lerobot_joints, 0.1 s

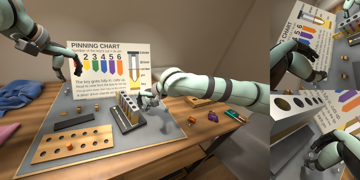R joints 103 79 -74 115 95 -69 63, 579 -181 41, 0 0 -100, 92 39 0, 28, tips 12 19 104, 18 60 105, 3 60 105. L joints 111 57 -51 91 116 -97 46, 608 85 196, 7 4 -100, -73 68 -2, 36, tips 13 -15 105, 18 -64 105, 3 -64 106. Torso joints 108. Base. Head -16 17. Camera 258 -26 372, 78 -26 -57, -26 -96 9
{"right_j1.pos": 102.6, "right_j2.pos": 79.0, "right_j3.pos": -73.7, "right_j4.pos": 115.2, "right_j5.pos": 95.3, "right_j6.pos": -69.0, "right_j7.pos": 63.1, "right_grip.pos": 35, "right_thumb_x.pos": 12.5, "right_thumb_y.pos": 19.0, "right_thumb_z.pos": 104.4, "right_index_x.pos": 18.1, "right_index_y.pos": 59.6, "right_index_z.pos": 104.9, "right_middle_x.pos": 3.0, "right_middle_y.pos": 59.7, "right_middle_z.pos": 104.8, "left_j1.pos": 110.8, "left_j2.pos": 56.8, "left_j3.pos": -51.5, "left_j4.pos": 90.5, "left_j5.pos": 116.1, "left_j6.pos": -97.0, "left_j7.pos": 46.3, "left_grip.pos": 45, "left_thumb_x.pos": 13.0, "left_thumb_y.pos": -14.9, "left_thumb_z.pos": 104.5, "left_index_x.pos": 17.6, "left_index_y.pos": -63.8, "left_index_z.pos": 105.4, "left_middle_x.pos": 3.1, "left_middle_y.pos": -63.7, "left_middle_z.pos": 105.5, "t1.pos": 108.3, "forward.pos": 0.0, "left.pos": 0.0, "turn_left.pos": 0.0, "pan.pos": -15.7, "tilt.pos": 16.6}

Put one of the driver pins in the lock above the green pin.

{"right_j1.pos": 101.6, "right_j2.pos": 78.9, "right_j3.pos": -73.9, "right_j4.pos": 115.4, "right_j5.pos": 93.9, "right_j6.pos": -68.1, "right_j7.pos": 63.3, "right_grip.pos": 35, "right_thumb_x.pos": 12.6, "right_thumb_y.pos": 19.0, "right_thumb_z.pos": 104.4, "right_index_x.pos": 18.1, "right_index_y.pos": 59.7, "right_index_z.pos": 104.9, "right_middle_x.pos": 3.0, "right_middle_y.pos": 59.8, "right_middle_z.pos": 104.8, "left_j1.pos": 110.8, "left_j2.pos": 56.8, "left_j3.pos": -51.5, "left_j4.pos": 90.6, "left_j5.pos": 116.1, "left_j6.pos": -97.0, "left_j7.pos": 46.3, "left_grip.pos": 45, "left_thumb_x.pos": 12.7, "left_thumb_y.pos": -14.4, "left_thumb_z.pos": 104.5, "left_index_x.pos": 17.2, "left_index_y.pos": -63.8, "left_index_z.pos": 105.4, "left_middle_x.pos": 3.2, "left_middle_y.pos": -63.1, "left_middle_z.pos": 105.2, "t1.pos": 108.3, "forward.pos": 0.1, "left.pos": 0.0, "turn_left.pos": 0.0, "pan.pos": -15.7, "tilt.pos": 16.6}
